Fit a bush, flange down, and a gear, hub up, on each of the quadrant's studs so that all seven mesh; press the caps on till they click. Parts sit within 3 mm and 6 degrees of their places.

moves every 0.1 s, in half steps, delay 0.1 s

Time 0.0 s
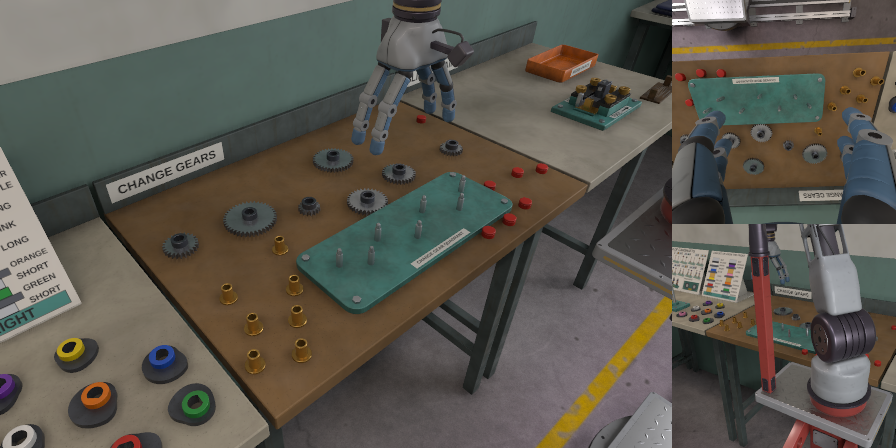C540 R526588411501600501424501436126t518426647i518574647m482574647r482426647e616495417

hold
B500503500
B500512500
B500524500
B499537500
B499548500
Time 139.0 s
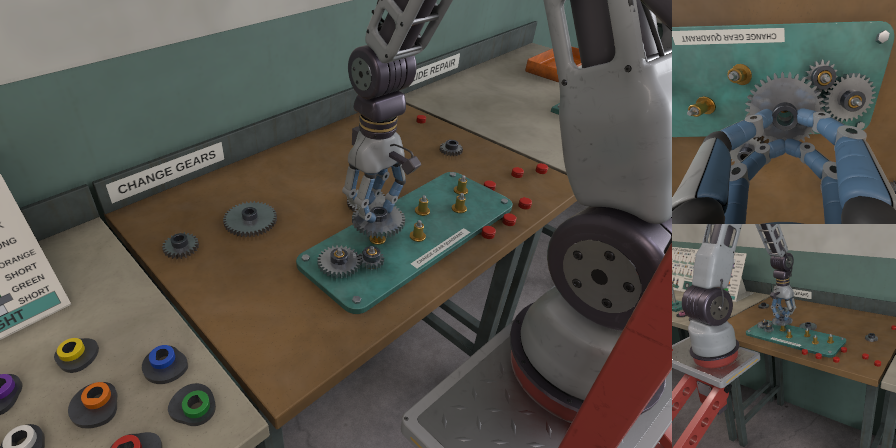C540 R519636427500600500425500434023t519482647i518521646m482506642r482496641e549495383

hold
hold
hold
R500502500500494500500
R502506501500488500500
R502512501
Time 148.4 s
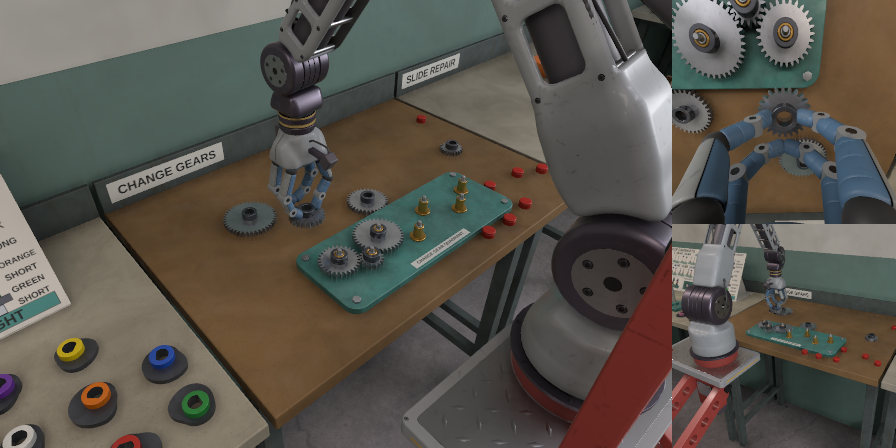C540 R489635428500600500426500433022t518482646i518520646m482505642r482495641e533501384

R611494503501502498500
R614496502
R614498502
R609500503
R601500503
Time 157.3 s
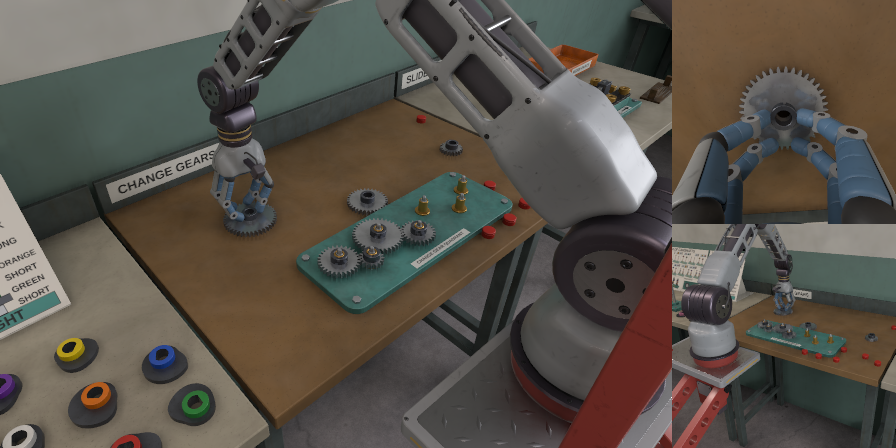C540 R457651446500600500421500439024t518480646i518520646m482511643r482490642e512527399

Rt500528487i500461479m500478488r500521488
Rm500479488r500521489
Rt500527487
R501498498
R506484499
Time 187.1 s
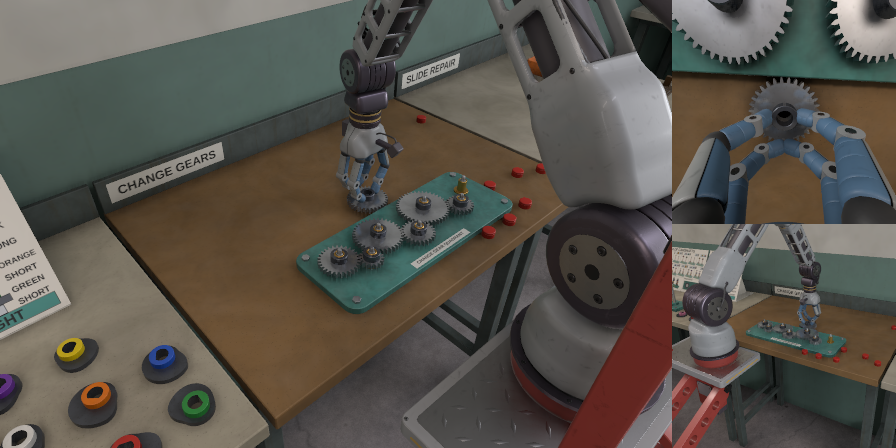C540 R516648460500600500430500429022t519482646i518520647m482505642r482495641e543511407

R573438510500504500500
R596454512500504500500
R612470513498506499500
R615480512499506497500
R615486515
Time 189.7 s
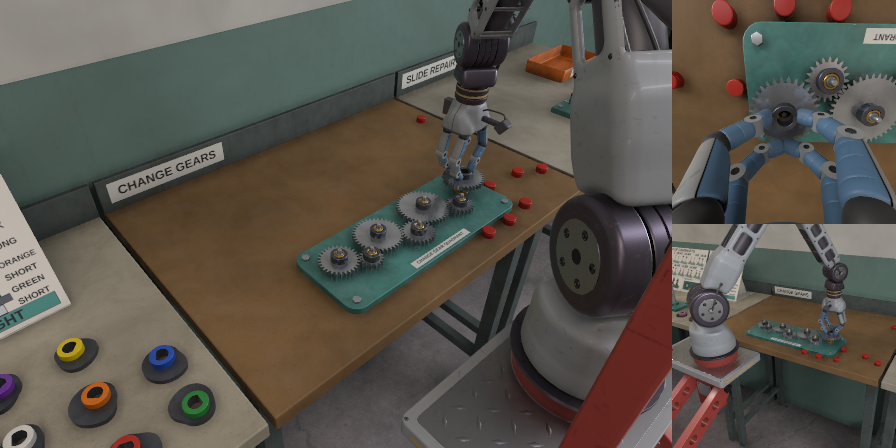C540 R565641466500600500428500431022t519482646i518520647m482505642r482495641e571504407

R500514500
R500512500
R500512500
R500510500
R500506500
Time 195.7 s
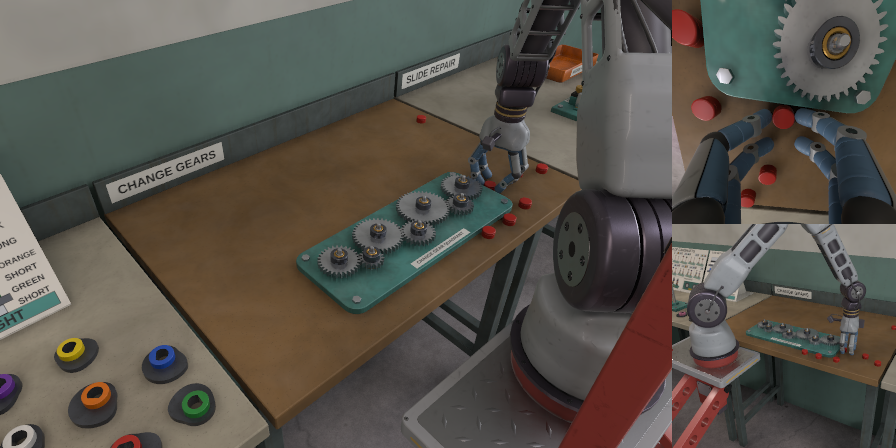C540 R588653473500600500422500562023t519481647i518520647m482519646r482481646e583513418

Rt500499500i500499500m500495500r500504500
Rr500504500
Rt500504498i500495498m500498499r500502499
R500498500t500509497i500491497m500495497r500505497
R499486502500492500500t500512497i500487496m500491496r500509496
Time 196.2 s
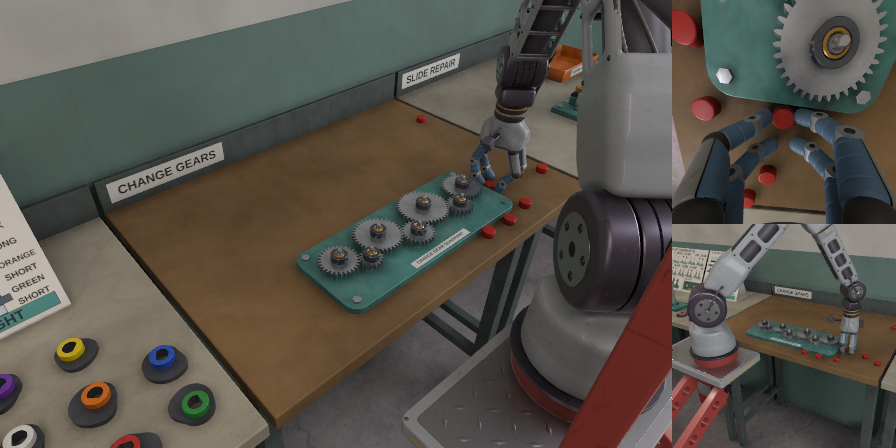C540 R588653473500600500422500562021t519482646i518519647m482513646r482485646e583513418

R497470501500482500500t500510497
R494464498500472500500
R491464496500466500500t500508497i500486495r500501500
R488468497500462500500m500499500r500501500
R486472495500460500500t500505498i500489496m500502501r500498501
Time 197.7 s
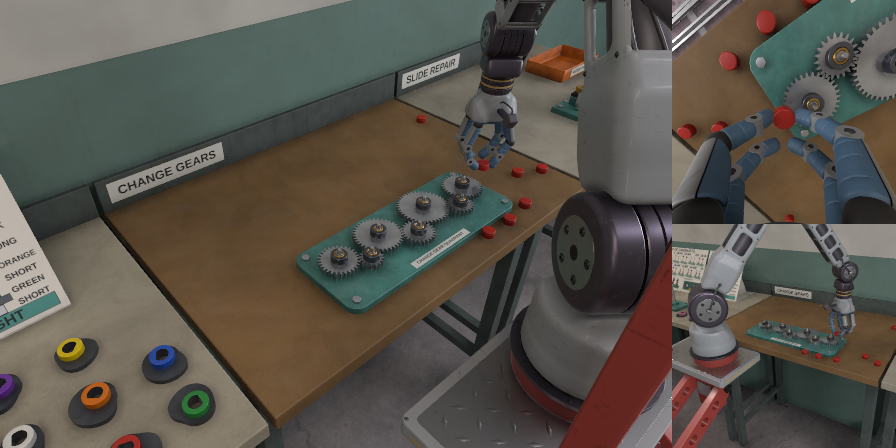C540 R576637470500600500403500476021t519482647i518519647m482511645r482487645e577504407

R472496491500462500500
R470496491500462500500
R468498490500462500500
R469502489500462500500
R471508490500468500500
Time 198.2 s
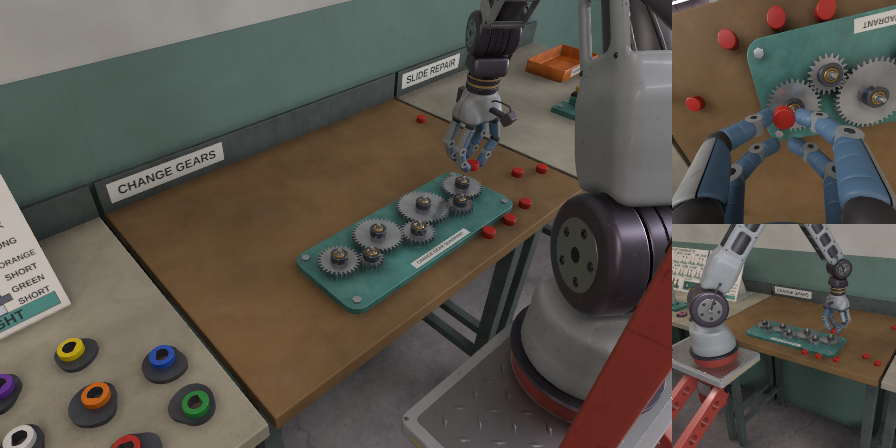C540 R569636467500600500416500445021t519482647i518519647m482511645r482487645e574502405

R478512493500478500500
R488512497500488500500
hold
R500502500
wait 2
R500500500
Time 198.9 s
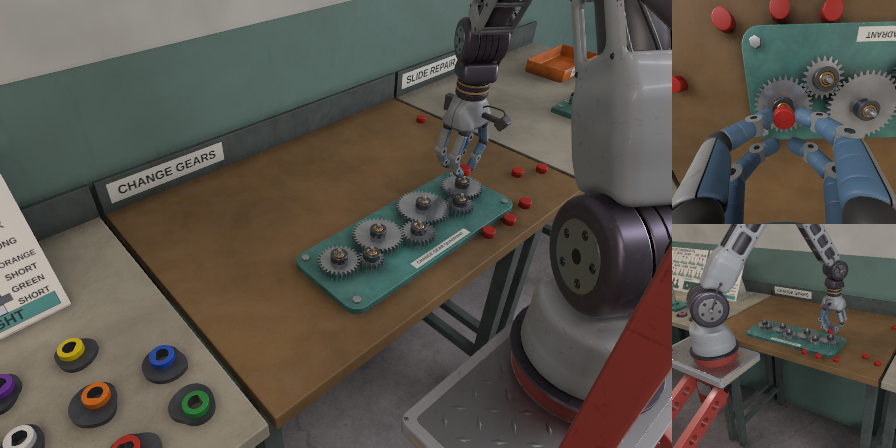C540 R565639466500600500425500434021t519482647i518519647m482511645r482487645e571503406

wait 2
R500504500
R501508498
R501512498
R503510499
R502510501
R500510500
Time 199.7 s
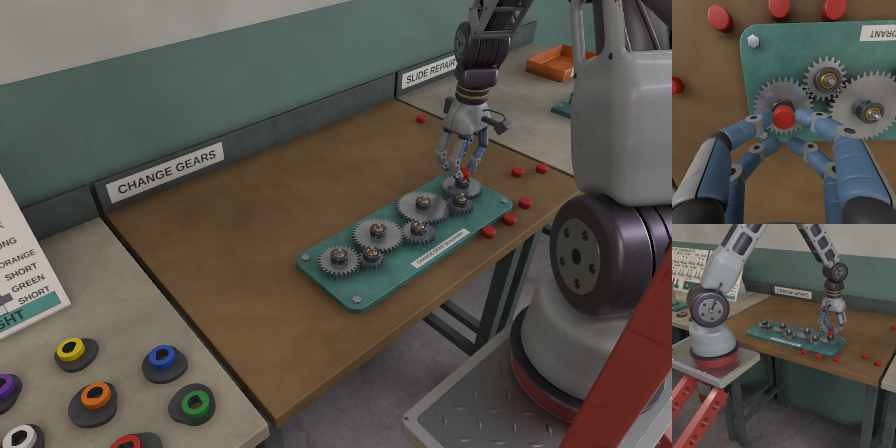C540 R565641466500600500425500434021t519482647i518519647m482511645r482487645e571504407

hold
R500504500
R500502500
hold
hold
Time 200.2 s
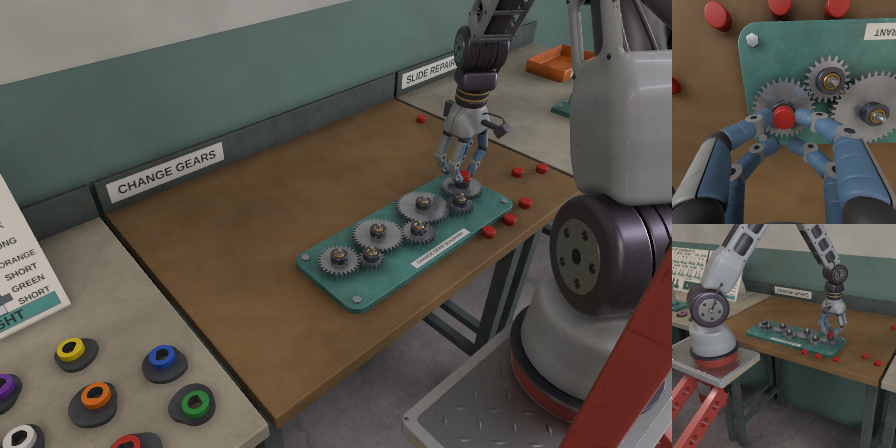C540 R565642466500600500425500434021t519482647i518519647m482511645r482487645e571504408

hold
R500498500t500502499i500497499
Rt500499500i500499500
R500498500i500501500
Rm500501500r500499500
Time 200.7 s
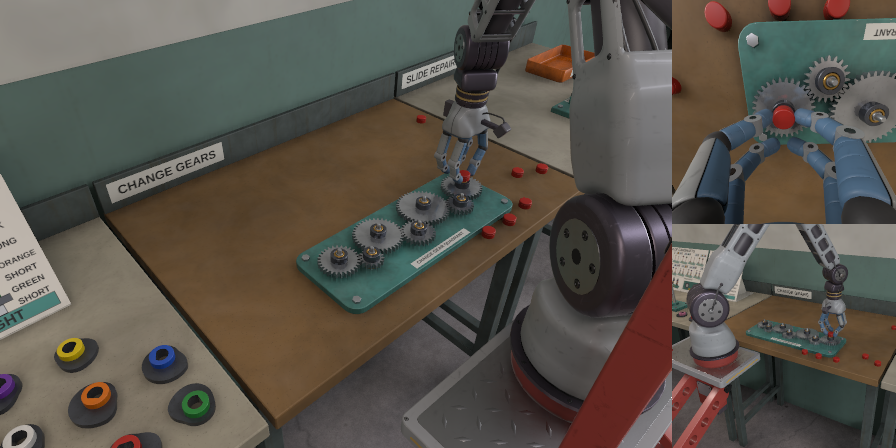C540 R565642466500600500425500434022t519481647i518519647m482511645r482487645e571504408

Rt500499500i500501500m500502500r500498500
Ri500501500m500503500r500497500
Rt500495500i500505500m500506501r500494501
Rt500496500m500509501r500493501
Ri500502500m500508501r500493501
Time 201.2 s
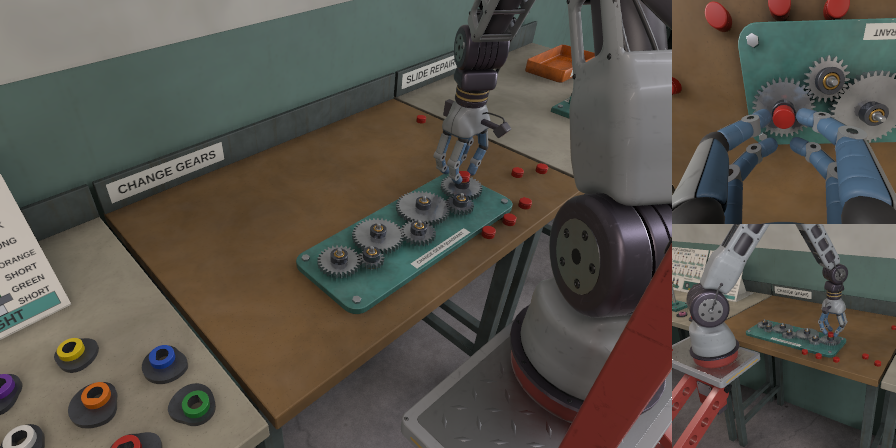C540 R565642466500600500425500434029t519478647i518523647m482516645r482483645e571504408

R500498500m500506501
R500488500
R503476502
R518472510
R536476522
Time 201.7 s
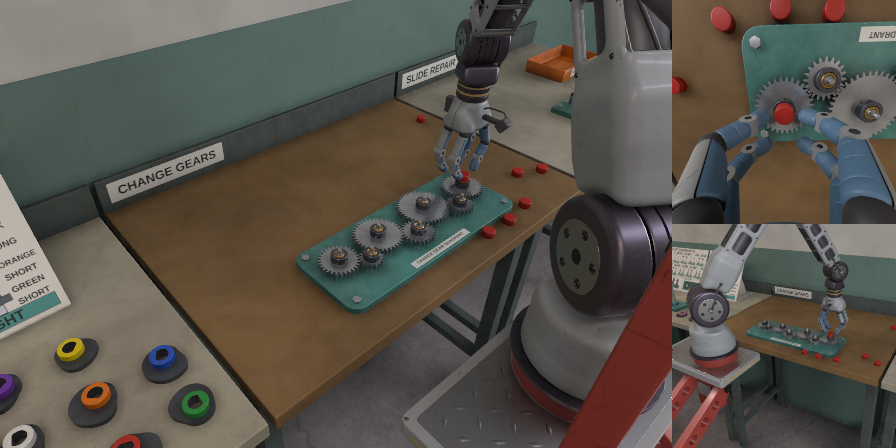C540 R566639466500600500425500434032t519476647i518524647m482523646r482478646e571503406

R560484536
R578492545
R589500551
R591508552
R589520551
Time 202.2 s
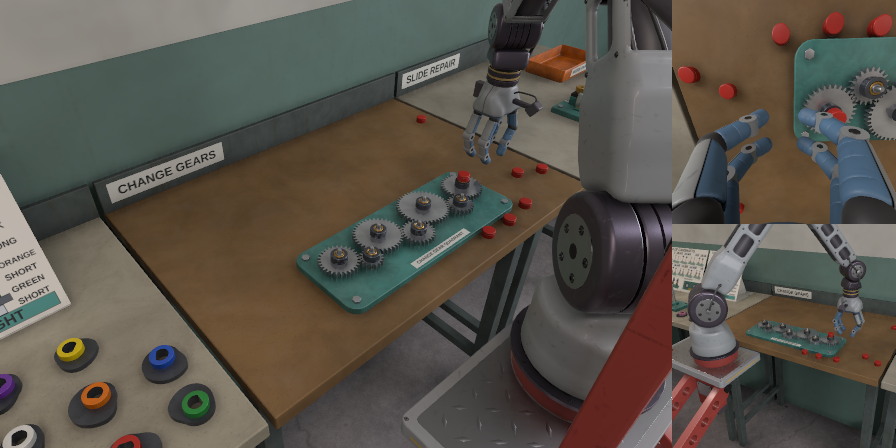C540 R583636476499600500425499434032t519476647i518524647m482523646r482477646e579505409

R582530546
R566540538
R549544528501500498500
R528540516
R512530508
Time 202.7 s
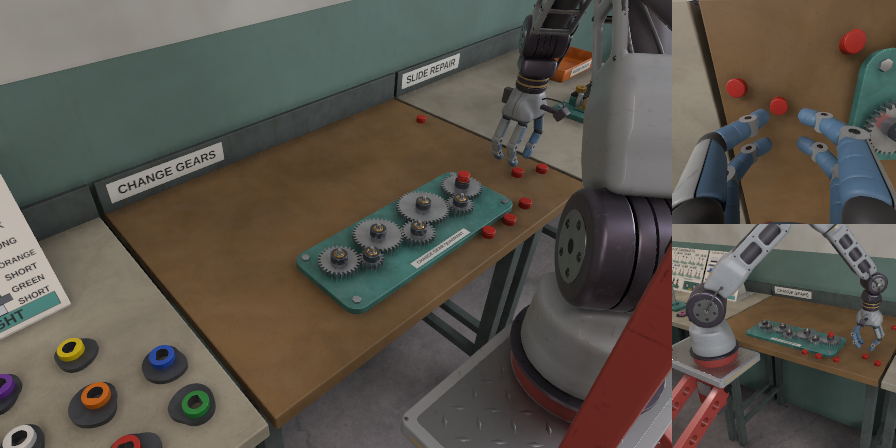C540 R600645486500600500425500434032t519476647i518524647m482523646r482477646e589515419

R502518501
hold
R498502499
hold
hold
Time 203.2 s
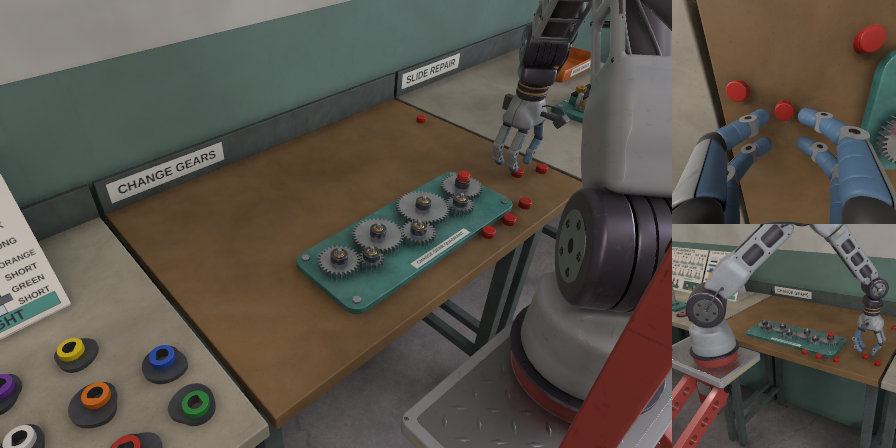C540 R601648487500600500425500434032t519476647i518524647m482523646r482477646e590517421

hold
R498508499
R498514499
R498518499
R500516500
R500512500
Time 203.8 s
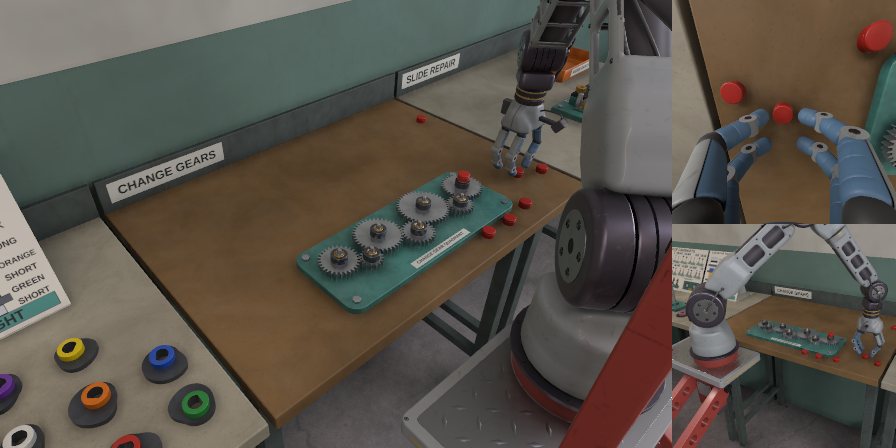C540 R601651486500600500425500434032t519476647i518524647m482523646r482477646e590519422

R500508500
hold
hold
hold
R500502500t500503499i500497499m500499500r500500501
Rt500506499i500494499m500495500r500504500
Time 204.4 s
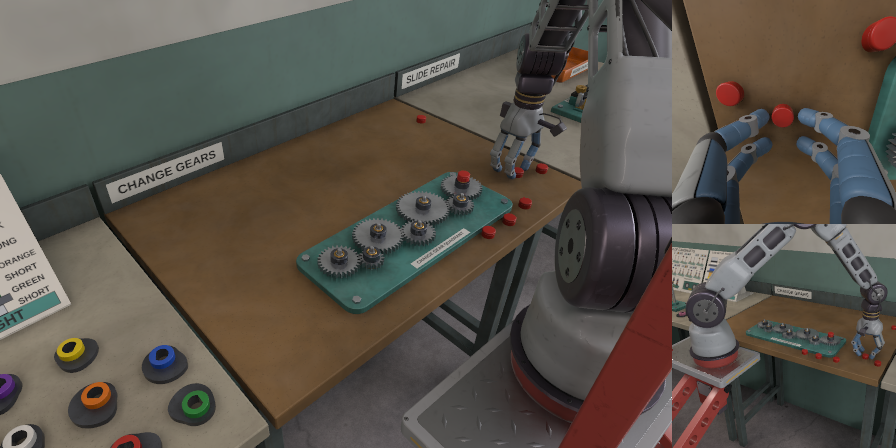C540 R601653486500600500425500434032t519476647i518524647m482523646r482477646e590520423

R500502500i500495500r500504500
Rt500504500i500496500m500495500r500505500
Rt500499500i500501500m500495500r500505500
Ri500501500m500495500r500505500
Rt500501499i500497499m500499499r500501499
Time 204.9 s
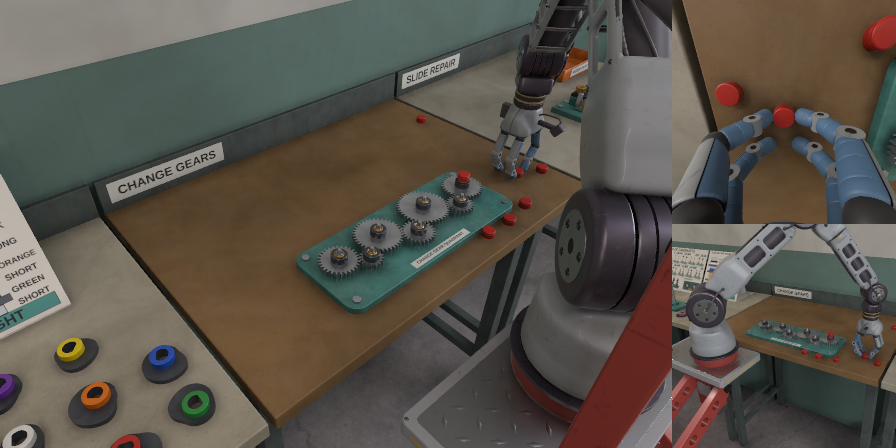C540 R601653486500600500425500434024t519480646i518520647m482516647r482483646e590520423

R500498500t500506499i500492498m500495498r500505498
R498482499t500509498i500487496m500491496r500509496
R492462494
R474444478t500509497i500488496m500494498r500506498
R455436460
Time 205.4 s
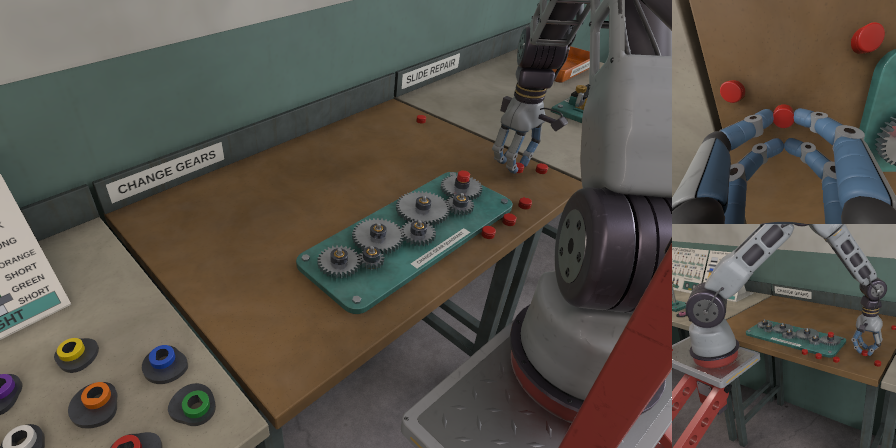C540 R600648485500600500425500434020t519482646i518518646m482507643r482492643e590518421

R435440442
R425454432
R418470425
R416480421
R413490422
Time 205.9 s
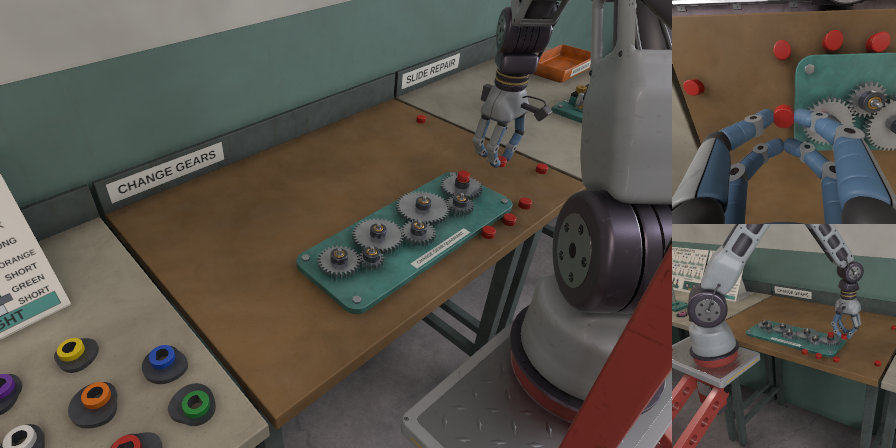C540 R582636469500600501425501434020t519482646i518518646m482507643r482493643e581504407

R416496424
R425504432
R437510443
R456516461
R477518477
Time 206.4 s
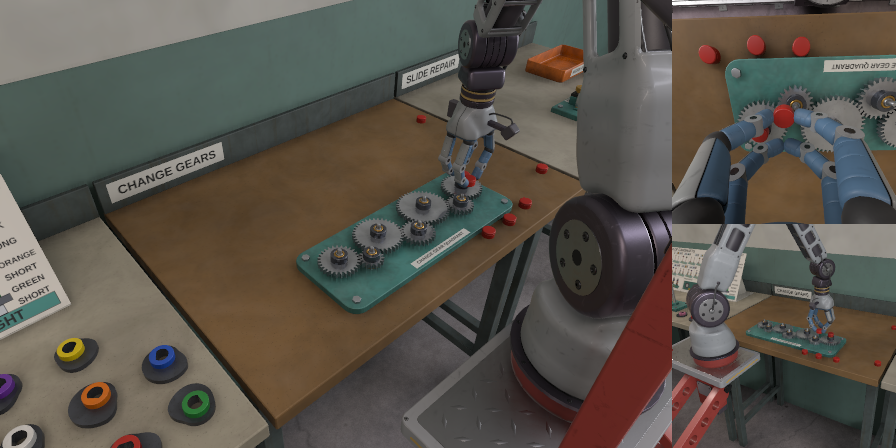C540 R563636452501600500425501434020t519482646i518518646m482507643r482493643e571497397

R491514492
R497508498
hold
hold
R500500500
hold
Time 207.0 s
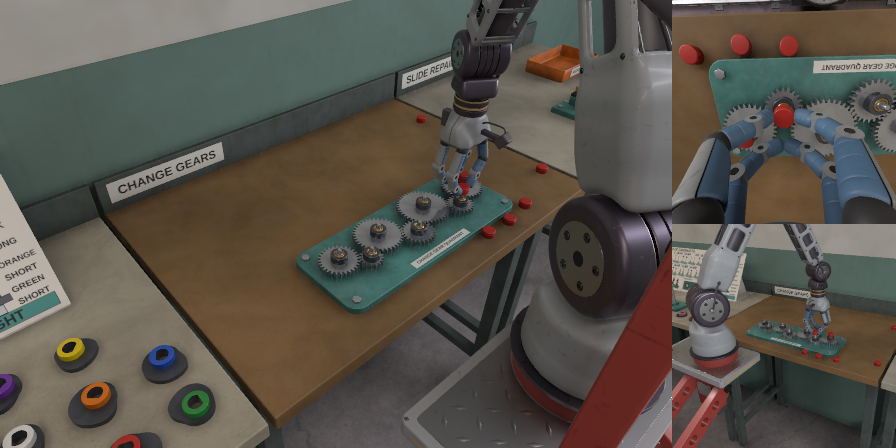C540 R561639450500600500425500434020t519482646i518518646m482507643r482493643e569498397

hold
R500502500
R500504500
R501508498
R501510498
R500510500
R500510500
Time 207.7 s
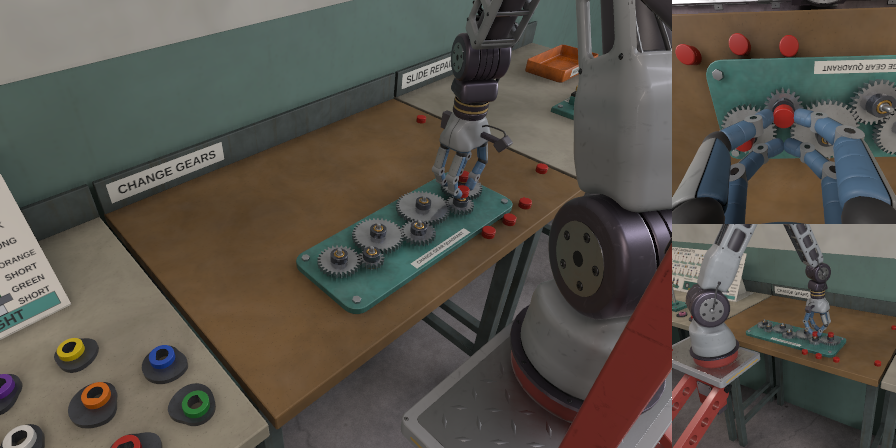C540 R561640450500600500425500434020t519482646i518518646m482507643r482493643e569498398

R500508500
hold
Rt500507497i500490497m500500501r500500501
R500500500t500505498i500494498m500503501r500497501
Rt500504499i500495499m500504502r500496502
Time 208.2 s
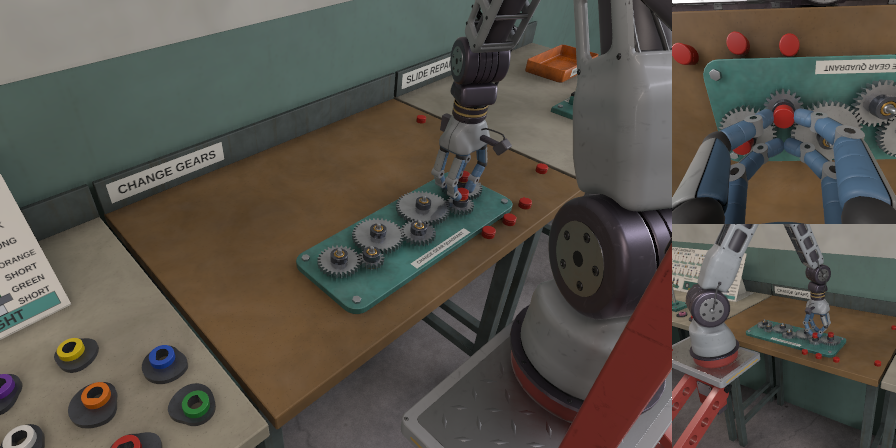C540 R561642450500600500425500434020t519482646i518518646m482507644r482492644e569499399

Rm500504501
Rt500503499i500496499m500502500r500498500
Rt500501499i500498499m500499499r500501499
R500498500t500500499i500500499r500502499
Rt500499500r500501500
Ri500501500m500501500r500499500
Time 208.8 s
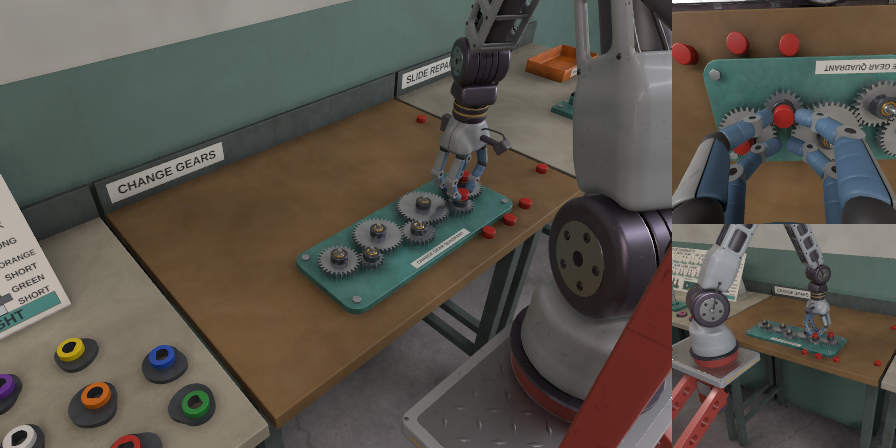C540 R561642450500600500425500434023t519481646i518520646m482510644r482490644e569499399

Rt500499500i500501500
Rt500497500i500503500m500503500r500497500
Rt500495500i500505500m500508501r500492501
Rt500497500i500504500m500511502r500490502
Ri500501500r500491502
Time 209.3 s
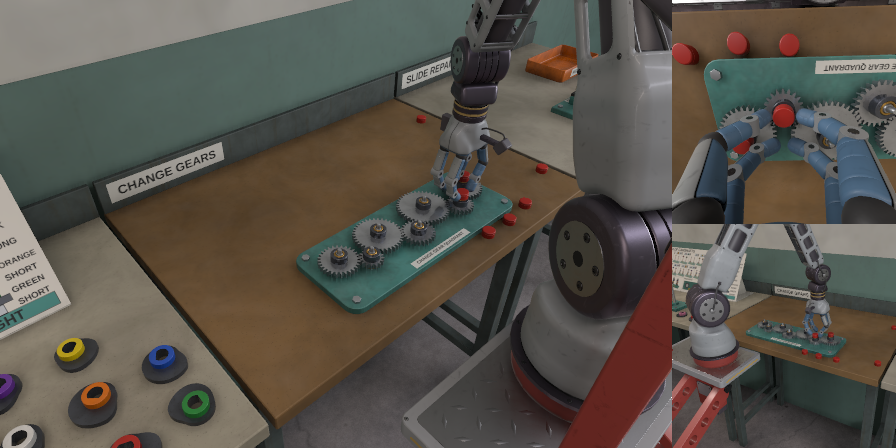C540 R561641450500600500425500434029t519477646i518523646m482513644r482487645e569499399

R500498500m500506501r500494501
R502486501
R507474504
R524468518
R544470535
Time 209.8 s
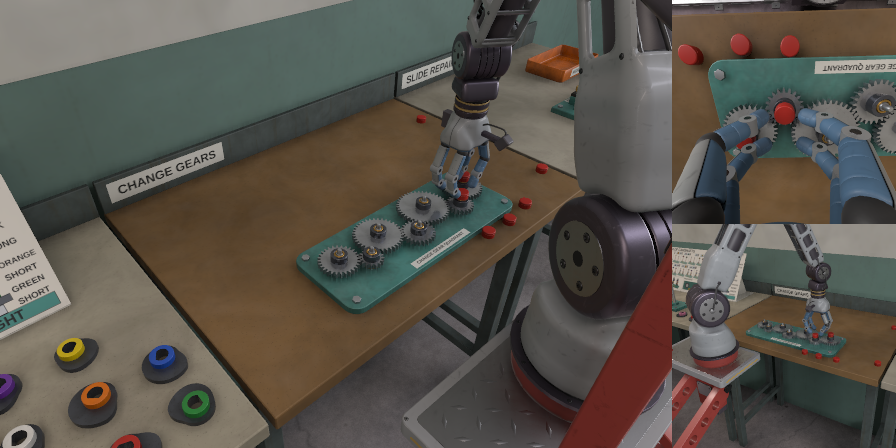C540 R561639450500600500425500434032t519476646i518524646m482522646r482477646e569498397

R567476550
R581484559
R587492564
R589498565
R589502565
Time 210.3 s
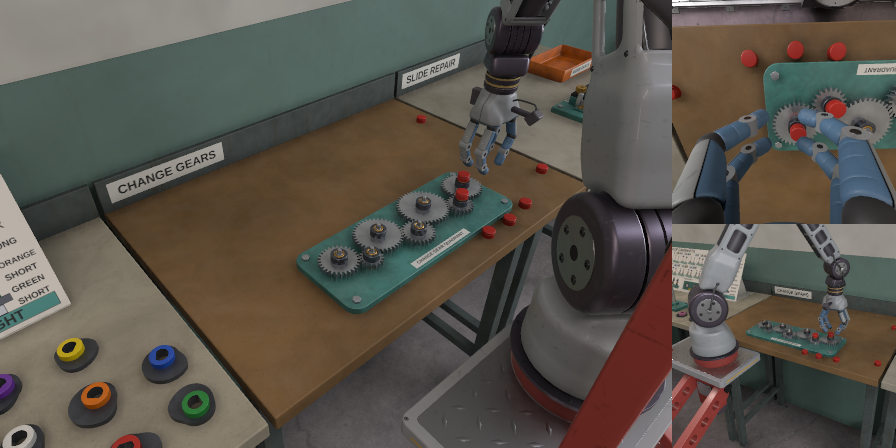C540 R578633463500600500425500434032t519476646i518524646m482523646r482477646e578499400

R587506564
R586512563
R584518564
R584526562
R579534558
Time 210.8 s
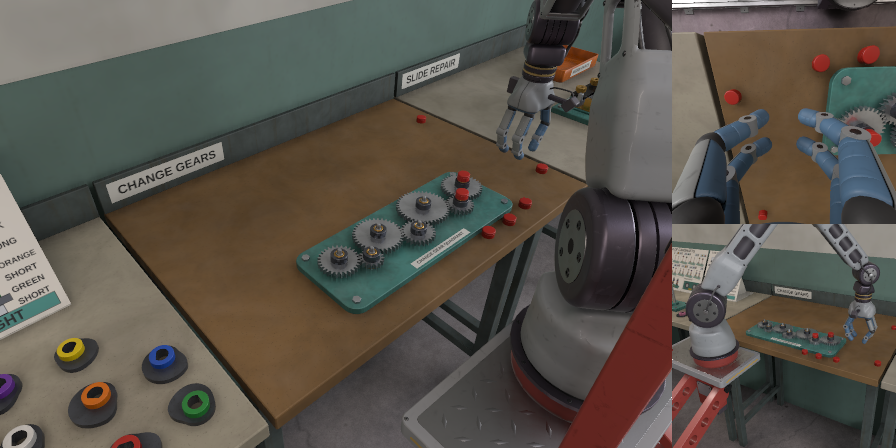C540 R601636479500600500425499434032t519476646i518524646m482523646r482477646e589508411

R564542548
R547546537
R527540521
R512532508
R502518501
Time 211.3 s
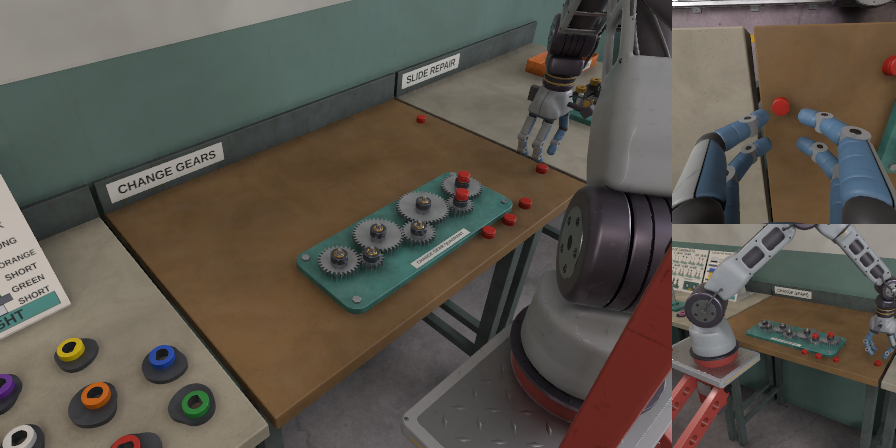C540 R615646490500600500425499434032t519476646i518524646m482523646r482477646e598520422

hold
R500502500
hold
hold
hold
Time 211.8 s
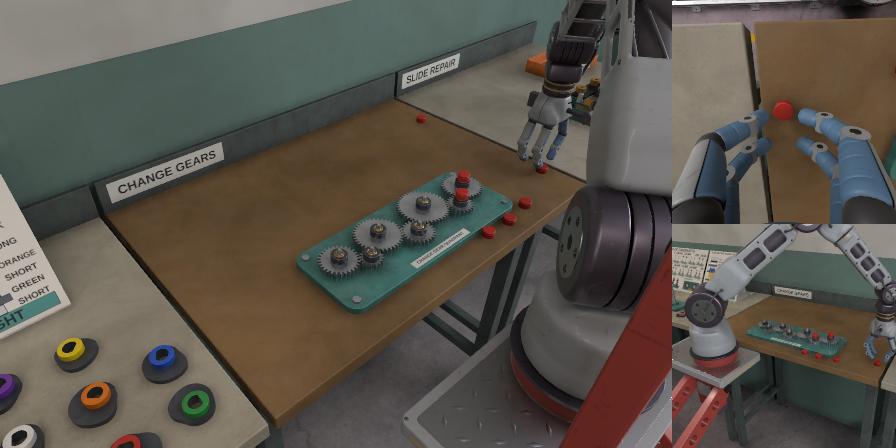C540 R616648491500600500425500434032t519476646i518524646m482523646r482477646e598521423

R500508500
R501516498
R501520498
R500518500
R500514500
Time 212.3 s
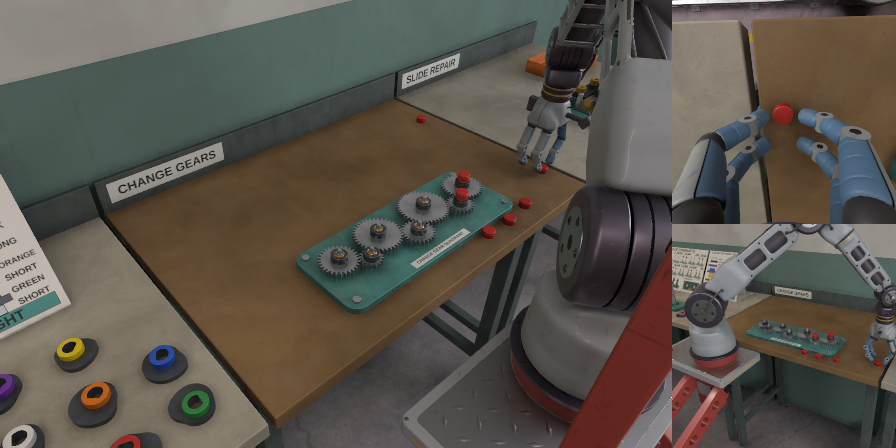C540 R616651490500600500425500434032t519476646i518524646m482523646r482477646e598522424

R500508500
hold
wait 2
R500502500t500503500i500497500m500498500r500503500
R500504500t500506500i500494500m500494500r500506500
Rt500509500i500491500m500491500r500504500
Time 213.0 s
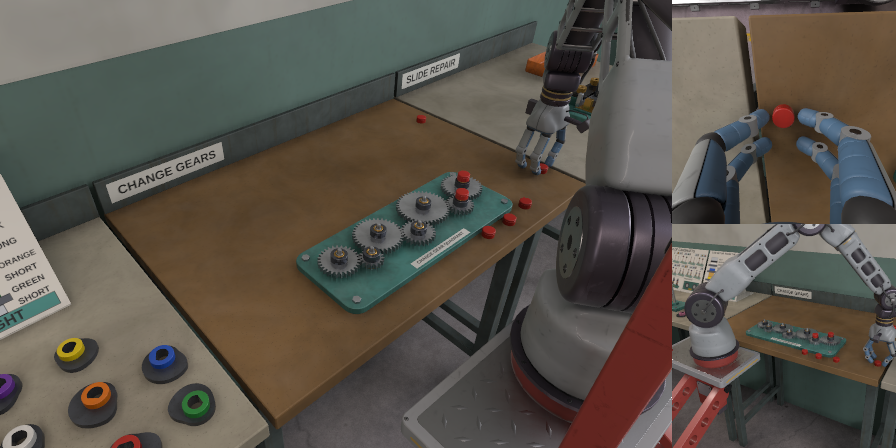C540 R616653490500600500425500434030t519477646i518523646m482522646r482478646e599524425

Rt500504500i500496500m500496500r500504500
Rt500499500i500501500m500496500r500504500
hold
Rt500504499i500496499
R500498500t500508498i500490498m500494498r500505498
